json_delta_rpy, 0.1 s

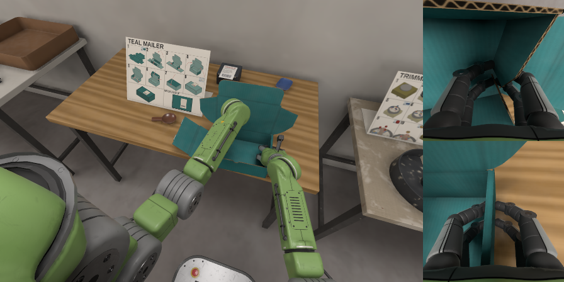R 611 -62 811, 72 11 -68, 12 -99 -4, 5, tips 19 -13 146, 18 8 145, -18 8 145, -18 -15 144. L 572 158 799, 6 26 -96, -5 96 26, 0, tips 18 9 148, 18 -5 145, -18 -4 145, -18 11 148. Base. Camera 98 21 1501, 57 19 -80, 31 -95 0

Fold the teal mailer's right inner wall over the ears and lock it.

{"right": {"position": {"x": 0.2, "y": -0.2, "z": 5.5}, "rotation": {"roll": -0.1, "pitch": 0.5, "yaw": -0.1}, "grip": 0.00, "index": {"index_x": 0.0, "index_y": -1.0, "index_z": -0.5}, "middle": {"middle_x": 0.0, "middle_y": -1.5, "middle_z": -1.0}, "ring": {"ring_x": 0.0, "ring_y": 1.0, "ring_z": -0.6}}, "left": {"thumb": {"thumb_x": -0.3, "thumb_y": 1.1, "thumb_z": 1.1}}}
